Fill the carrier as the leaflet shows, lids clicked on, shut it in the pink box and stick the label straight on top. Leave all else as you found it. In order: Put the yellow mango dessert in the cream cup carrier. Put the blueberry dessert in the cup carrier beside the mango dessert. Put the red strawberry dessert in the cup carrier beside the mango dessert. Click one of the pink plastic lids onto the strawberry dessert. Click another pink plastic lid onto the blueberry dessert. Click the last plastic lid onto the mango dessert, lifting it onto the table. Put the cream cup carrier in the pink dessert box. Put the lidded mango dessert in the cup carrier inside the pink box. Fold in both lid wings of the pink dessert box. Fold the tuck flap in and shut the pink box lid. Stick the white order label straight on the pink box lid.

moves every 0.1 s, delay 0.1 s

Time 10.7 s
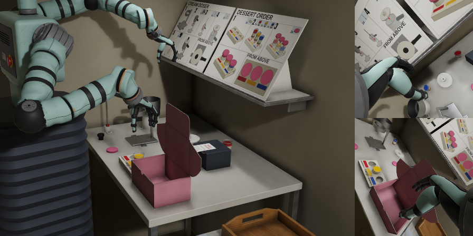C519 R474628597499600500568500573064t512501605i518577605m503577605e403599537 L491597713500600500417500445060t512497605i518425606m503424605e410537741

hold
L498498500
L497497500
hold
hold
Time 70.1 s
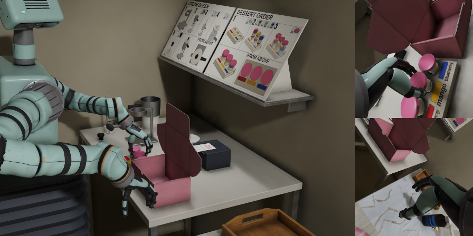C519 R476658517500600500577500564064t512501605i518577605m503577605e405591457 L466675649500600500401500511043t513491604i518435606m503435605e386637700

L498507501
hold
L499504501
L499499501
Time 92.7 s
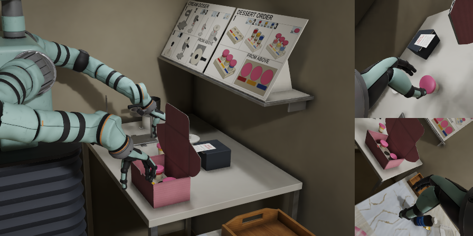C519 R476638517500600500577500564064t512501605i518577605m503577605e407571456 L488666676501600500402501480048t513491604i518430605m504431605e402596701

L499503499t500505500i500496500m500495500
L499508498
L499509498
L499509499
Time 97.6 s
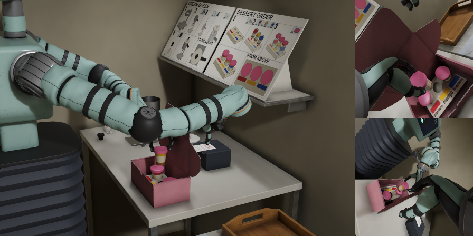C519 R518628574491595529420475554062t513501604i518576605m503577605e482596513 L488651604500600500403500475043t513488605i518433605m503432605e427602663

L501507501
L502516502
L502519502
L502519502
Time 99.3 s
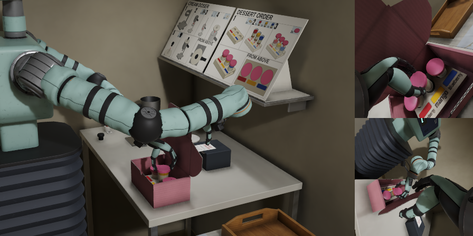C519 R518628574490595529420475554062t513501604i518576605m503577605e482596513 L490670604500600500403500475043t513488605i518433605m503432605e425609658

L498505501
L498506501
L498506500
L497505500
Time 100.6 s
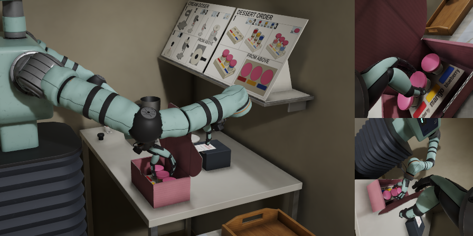C519 R518628574490595529420475554062t513501604i518576605m503577605e482596513 L490675604500600500403500475047t512490605i518431605m504430605e424611657

Lt500501500i500498500m500498500
Lt500502500i500498500m500498500
Lt500506500i500495500m500494500
Lt501506500i500495500m500494500
Lt501503500i500497500m500497500
Lm500499500
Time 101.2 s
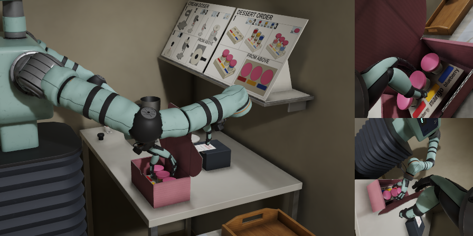C519 R518628574491595529420475554062t512501604i518576605m503577605e482596513 L490675604500600500403500475057t512495605i518426605m504425605e424611657

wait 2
L499482501t500501500i500499500m500498500
L497466500
L489462497500501500500m500499500e505488510
L480462497501502501500m500501500e503488513
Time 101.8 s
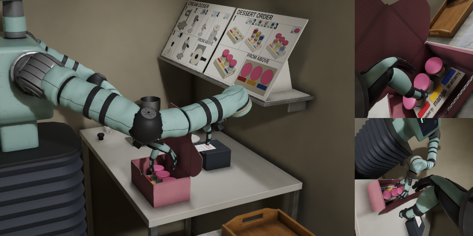C519 R518628574490595529420475554062t513501604i518576605m503577605e482596513 L489666604501600500403500475059t512496605i518425605m504424605e425608661

L476465510501509503500e498486527
L474470524501516505500e493482541
L474471533502520506500
L475472537502521507500
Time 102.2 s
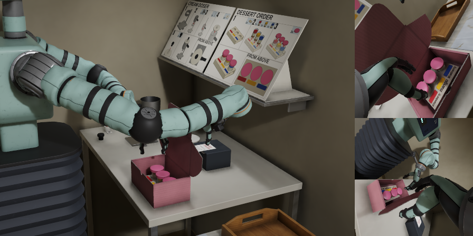C519 R518628574490595529420475554062t513501604i518576605m503577605e482596513 L479651610496600501400497493059t512496605i518425605m504425605e422600677

L476473537502521507500
L477473537502521507500
L477473536502522507500
L477474535501522506500
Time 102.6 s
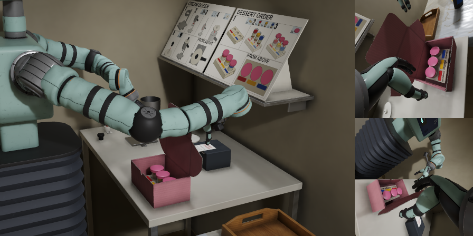C519 R518628574490595529420475554062t513501604i518576605m503577605e482596513 L468640626489599507404487525059t512496605i518425605m504425605e412589696

L483477531500522504500
L491481527498523501500
L498486521497524499500
L504490515496524497500
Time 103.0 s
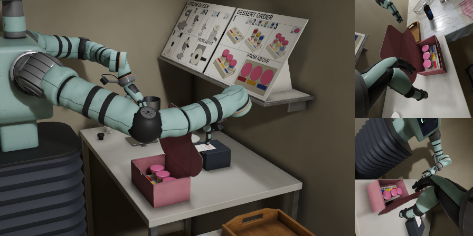C519 R518628574491595529420475554062t512501604i518576605m503577605e482596513 L462631639489599510419485557059t512496605i518425605m504425605e401582705

L509493511494523495500
L512495509493522493500
L514496507493522493500
L515497505493522492500
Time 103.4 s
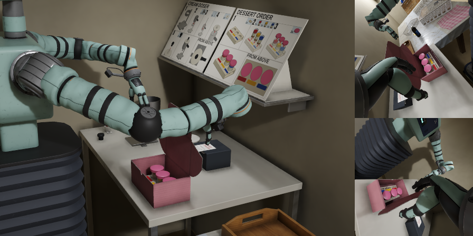C519 R518628574491595529420475554062t513501604i518576605m503577605e482596513 L467628643500600503443497582059t512496605i518425605m504425605e398586706

L516498504493521492500
L516499504493521492500
L516499504493522491500
L517499504493522491500
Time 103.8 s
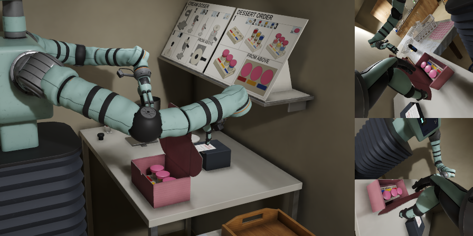C519 R518628574491595529420475554062t513501604i518576605m503577605e482596513 L475628645511599490474513596059t512496605i518425605m504425605e402593702

L517499504493521492500
L515499504493519492500
L509499502496512495500
L502498500499504498500
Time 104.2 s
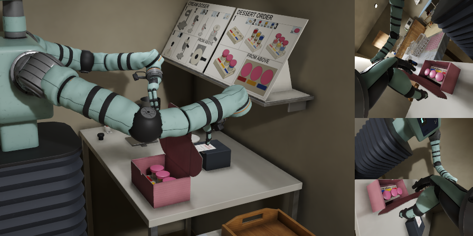C519 R518628574491595529420475554062t513501604i518576605m503577605e482596513 L483628646517595474506525597059t512496605i518425605m504425605e409596695

hold
hold
hold
hold
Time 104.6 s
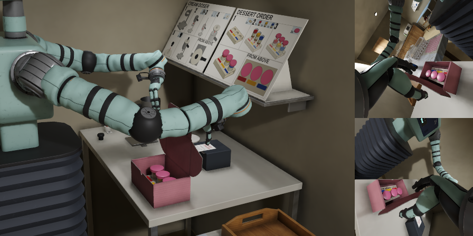C519 R518628574491595529420475554062t513501604i518576605m503577605e482596513 L483628646518595474508525597059t512496605i518425605m504425605e409596695

L499499501
L499499501
hold
hold
R500509505499499501500 L503510499500500501500t500502500i500498500m500498500
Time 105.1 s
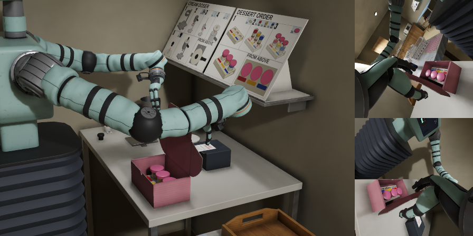C519 R518628574490595529420475554062t513501604i518576605m503577605e482596513 L484628646518595474507525597059t512496605i518425605m504425605e409596695

R502520510499499502500 L508520497499500502500
R500524511 L507523494
R496523509 L503524492
R493522507 L501523491500499500500
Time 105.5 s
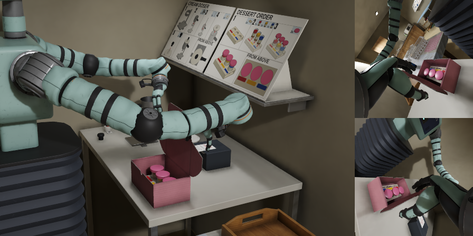C519 R519637578488595528420474554062t513501604i518576605m503577605e482600519 L487637644515595473507526596062t512498605i518423605m504423605e413600689

R492521506500502500500 L500521492500498500500
R492513504501508500500 L498513493500492499500
R493504502502514501500 L496504495498486498500
R494499500503516501500 L495499497497484498500
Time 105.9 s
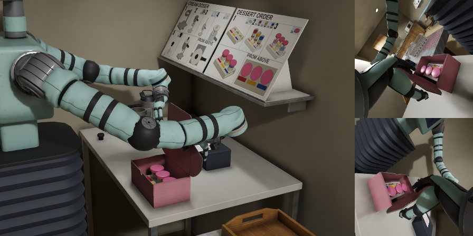C519 R516645581490595530425473560062t512501604i518576605m504577605e478607516 L487645641518595474499527596062t512498605i518423605m504423605e409606689

R494498499503517501500 L495498497497483499500
R494497499503517501500 L495498497497483499500
R494497500503517501500 L495497497497484498500
R494498500503516501500 L495497497497484498500
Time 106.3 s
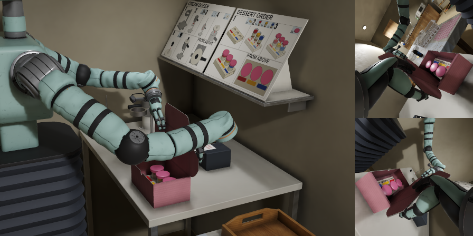C519 R514645580497593536443469576062t512501604i518576605m504577605e471612506 L486645639526593476475531592063t512498605i518423605m504423605e400610693

R493498500503516501500 L495498496497483498500
R493497500504517501500t501501500 L495498496497483498500m499500500
R493497500504517501500 L495497496497484498500t501497500i500502500m499501500
R493498501503516502500 L495498495497484498500t501493500i500505500m500503500
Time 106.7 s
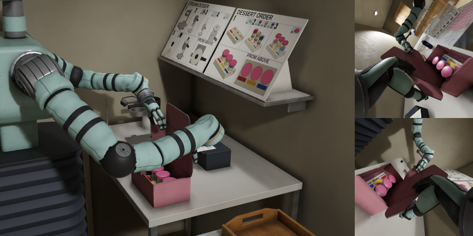C519 R512644580505592540465465587062t512502604i518576605m504576605e463616498 L484644638534592480453535581063t512498605i518423605m504423605e393612696

R493498501503516502500 L496498494497484498500t501488500i499508500m500504499
R493498502503517501500 L496497495497483499500t501491500i500505500m500503500
R493497502503516501500m499501500 L496497495497484499500t501497500i500501500m500501500
R495497501502509500500t502500500 L498498497498490498500t501506500i500496500
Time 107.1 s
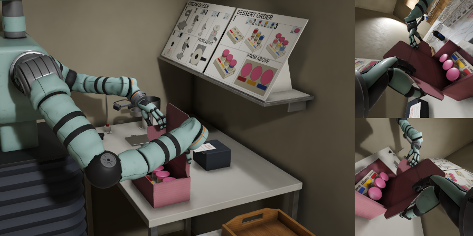C519 R510644581513590541489460591061t512502604i518576605m504576605e455619493 L483644636541590485435540565049t512490605i518430605m504427605e388619694

Lt501510500i500493500m500497500
Lt501511499m500496500
Lt501508499i500497500
Lt501505499m499496500
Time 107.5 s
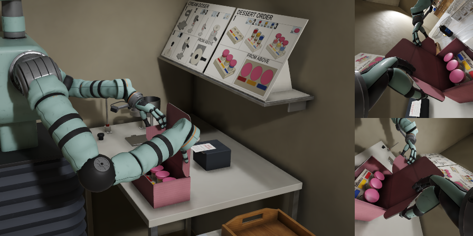C519 R509644581515590541493459591062t513502604i518576605m503577605e454620492 L483643635543589487432541561062t512499604i518424606m504425605e387620693

hold
Rt500504500i500497500m500497500 L498498499t501498500i500502499m499502500
R495499501500499500500t500506500i500495500m500495500 L497498497500501501500t500493501i500504500m500505500
R493499501499498500500 L496499495501502501500i500505500
